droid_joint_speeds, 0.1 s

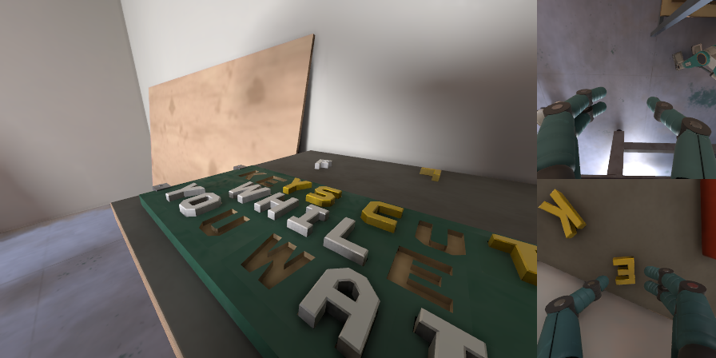R joints 93 89 -68 77 98 -86 -87, 540 -489 48, 0 0 -100, -14 99 0, 49, tips 0 -33 145, 12 32 147, -12 32 147. L joints 80 143 -76 98 -57 78 -139, 251 637 153, 0 0 -100, -43 -90 0, 56, tips 0 37 145, 12 -35 147, -12 -36 146. Torso joints 386. Base. Camera 183 32 130, 88 32 -34, 34 -94 0

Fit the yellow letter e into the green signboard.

[-0.16, -0.04, 0.00, -0.09, 0.07, 0.12, -0.16, 0.68, 0.000, 0.032, 0.001, 0.000, -0.022, 0.000, 0.000, -0.029, 0.001, 0.00, 0.01, 0.00, 0.01, 0.00, 0.00, 0.00, 0.56, 0.000, 0.000, 0.000, 0.000, 0.000, 0.000, 0.000, 0.000, 0.000, 0.000, 0.000, 0.000, 0.00]
